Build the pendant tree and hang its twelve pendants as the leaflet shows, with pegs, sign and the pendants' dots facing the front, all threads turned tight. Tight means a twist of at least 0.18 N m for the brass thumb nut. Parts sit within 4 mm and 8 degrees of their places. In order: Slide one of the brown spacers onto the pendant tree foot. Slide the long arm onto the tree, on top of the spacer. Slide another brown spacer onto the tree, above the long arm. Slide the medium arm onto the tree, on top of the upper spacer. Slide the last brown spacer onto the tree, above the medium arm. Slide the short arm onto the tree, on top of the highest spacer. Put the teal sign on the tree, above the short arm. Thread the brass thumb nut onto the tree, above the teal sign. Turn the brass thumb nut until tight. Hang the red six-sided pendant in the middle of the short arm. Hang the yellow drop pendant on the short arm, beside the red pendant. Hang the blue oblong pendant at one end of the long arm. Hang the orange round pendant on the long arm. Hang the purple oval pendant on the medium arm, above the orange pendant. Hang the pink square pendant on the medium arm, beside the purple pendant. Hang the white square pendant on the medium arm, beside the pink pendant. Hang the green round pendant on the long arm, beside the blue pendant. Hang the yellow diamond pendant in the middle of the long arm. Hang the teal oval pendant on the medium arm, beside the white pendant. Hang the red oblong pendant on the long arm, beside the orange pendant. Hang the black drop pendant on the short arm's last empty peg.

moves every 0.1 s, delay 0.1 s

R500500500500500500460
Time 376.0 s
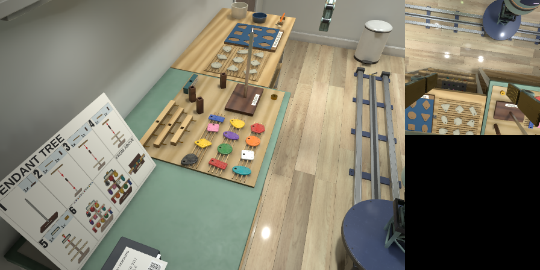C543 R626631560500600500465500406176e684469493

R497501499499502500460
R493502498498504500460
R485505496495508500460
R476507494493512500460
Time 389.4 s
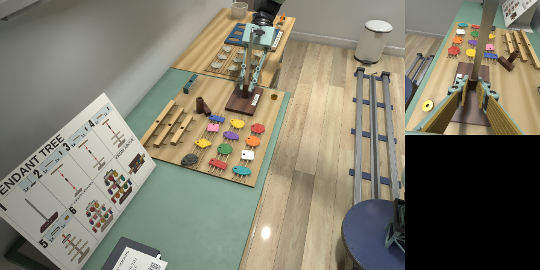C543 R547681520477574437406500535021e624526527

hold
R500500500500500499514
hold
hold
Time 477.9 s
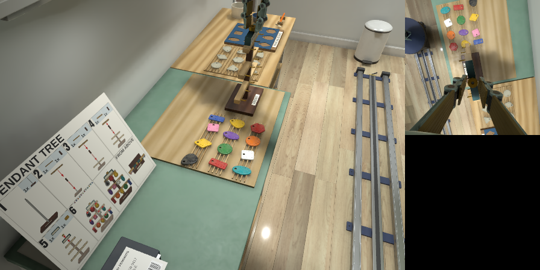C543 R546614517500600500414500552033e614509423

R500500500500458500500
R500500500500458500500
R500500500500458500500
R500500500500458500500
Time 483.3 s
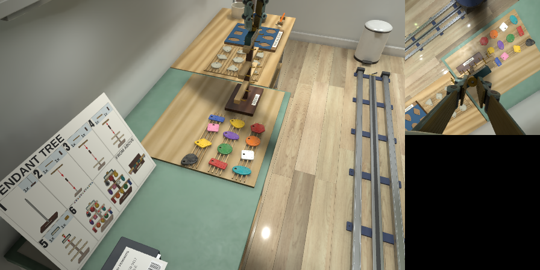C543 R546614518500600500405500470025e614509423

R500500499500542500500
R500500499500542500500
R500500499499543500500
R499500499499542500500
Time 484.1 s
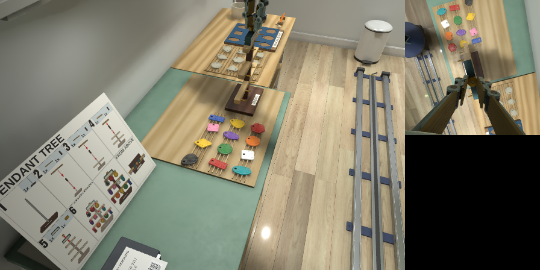C543 R546614518500600500439500579025e614509423

R499500499500542500500
R499500499500542500500
R499500499500542501500
R499500499500542501500
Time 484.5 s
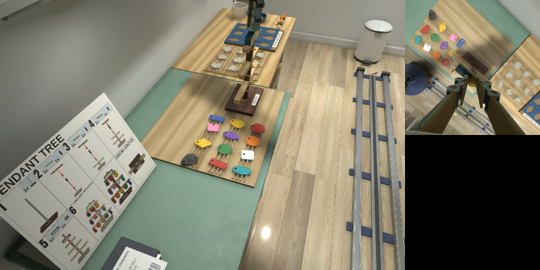C543 R546614518501600500495500600025e614509423

R499500499500542501500
R499500499500541500500
R499500500500536500500
R499500500500528500510
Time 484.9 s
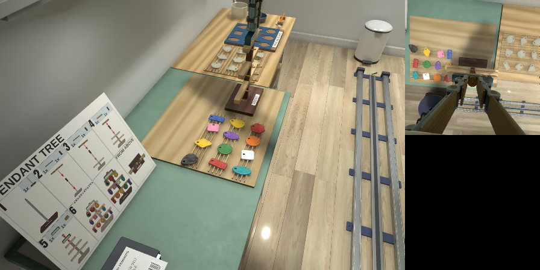C543 R546614517500600500551500586025e614509423

R499500500500516500509
R499500500500506500500
hold
R500500500500498500500
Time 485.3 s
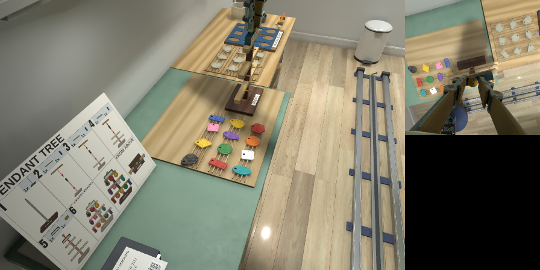C543 R546614517500600500568500574034e614509423

R500500500500484500500
R500500500500468500500
R500500500500459500500
R500500500500458500500
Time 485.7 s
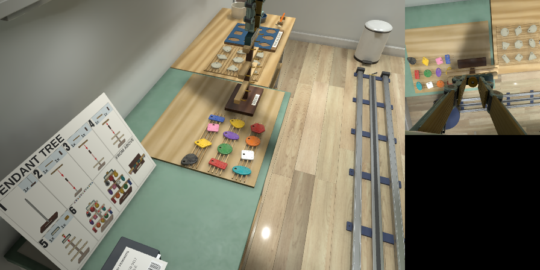C543 R546614517500600500543500590034e614509423

R500500500500458500500
R500500500500457500500
R500500500500457500500
R500500500500458500500
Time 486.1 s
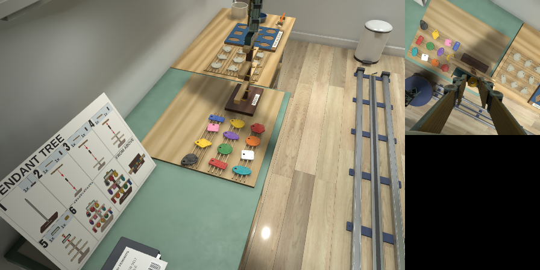C543 R546614517500600500484500599034e614509423

R501500500500458500500
R501500500500457500500
R500500500500457500500
R499500500500458500500
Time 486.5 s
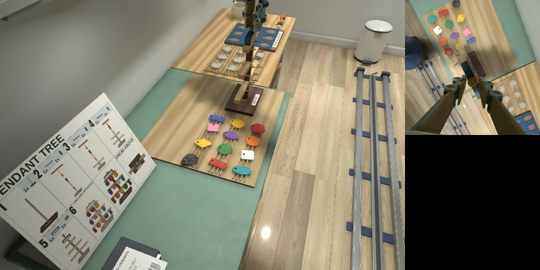C543 R546614517500600500430500571034e614508423

R500500500500458500500
R500500500500458500500
R500500500500457500500
R500500500500457500500
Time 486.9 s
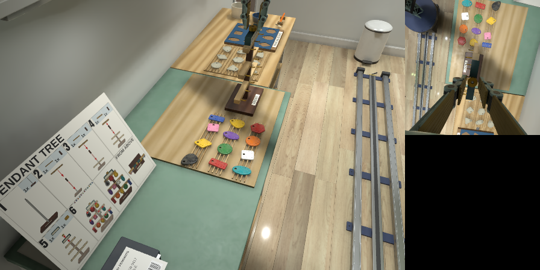C543 R546614517500600500402500518034e614508423

R500500500500458500500
R500500500500458500500
R500501500500457499500
R500500500500457500500
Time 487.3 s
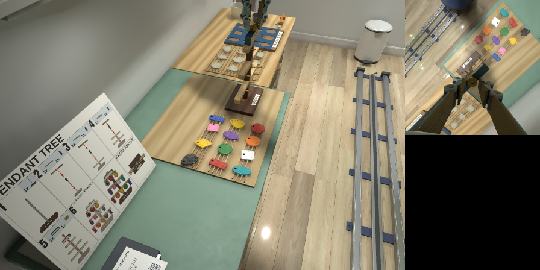C543 R546614517500600500409500458034e614509423

R500500500500458500500
R500500500500458500500
R500500500500458500500
R500500500500458500500
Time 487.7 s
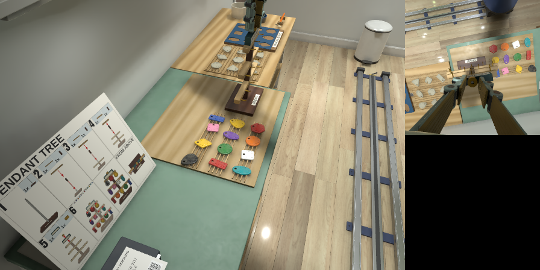C543 R546614517500600500450500414034e614509423

R500499500500457500500
R500500500500457500500
R500501500500458500500
R500500500500458500500
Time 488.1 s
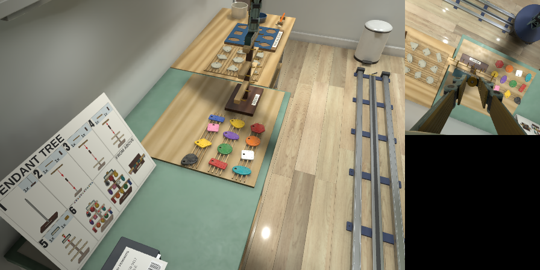C543 R546614517500600499509499400034e614509423

R500500500501457500500
R500500500501457500500
R500499499500458500500
R500500500500458500500
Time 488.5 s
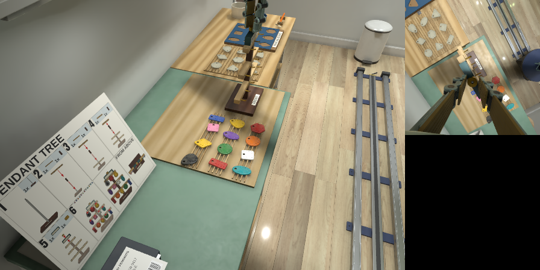C543 R546614517500600500564500423034e614508423

R500501500500458500500
R500500500500458500500
R500500500500458500500
R500500500500463500500
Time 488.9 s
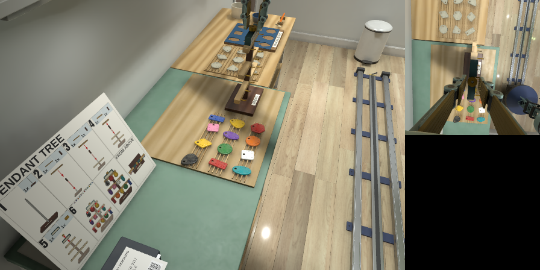C543 R546614517500600500597500474034e614509423

R500500500500471500500
R500500500500483500500
hold
R500499500500499500500
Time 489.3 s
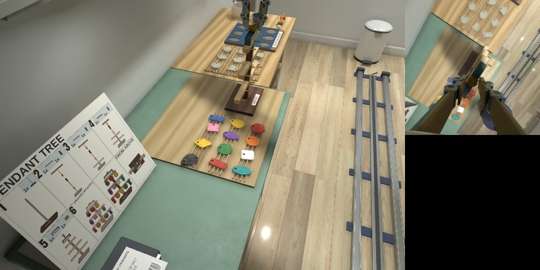C543 R546614517500600500600500510034e614509423

R500500500500500500484
hold
R500500500
hold
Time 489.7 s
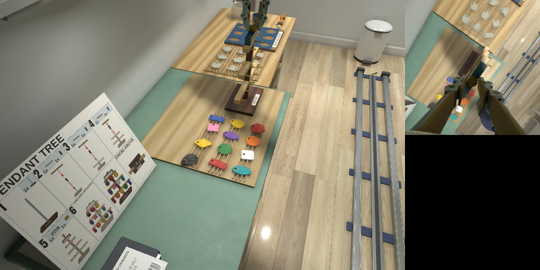C543 R546614517500600500600500510025e614509423

hold
hold
R500499500500517500500
R500500500500534500490
R500500500500543500500
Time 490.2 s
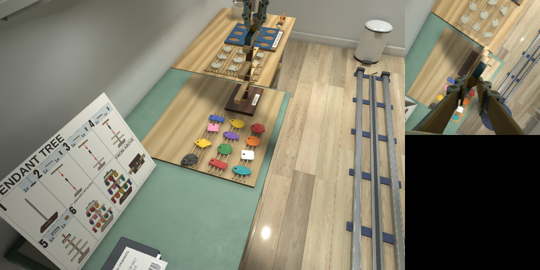C543 R546614517500600500600500494025e614509423

R500500500500543500500
R500500500500542500500
R500500500500542500500
R500500500500543500500
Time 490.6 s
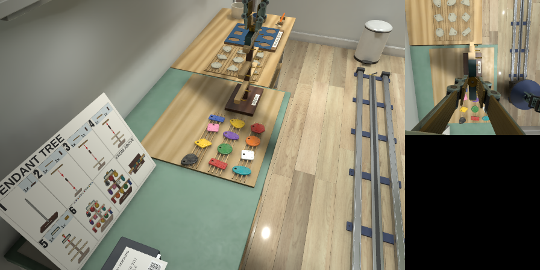C543 R546614517500600500578500438025e614509423

R500500500500543500500
R500500500500543500500
R500500500500542500500
R501500500500542500500
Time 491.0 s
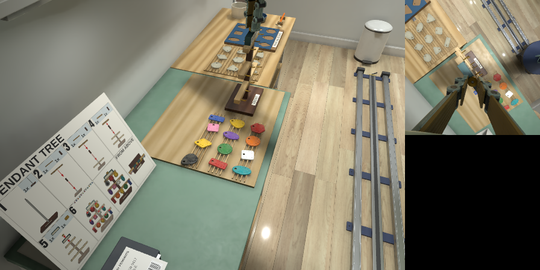C543 R546614517500600500528500404025e614509423

R501500500500543500500
R501500499500543500500
R500500499500542500500
R500500499500542500500
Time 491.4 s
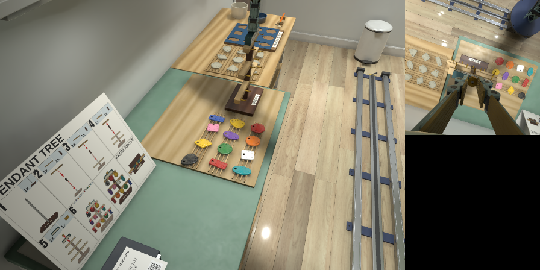C543 R546614518500600500468500405025e614509423

R500500499500543500500
R500500499500543500500
R500500499500542500500
R500500499500542500500
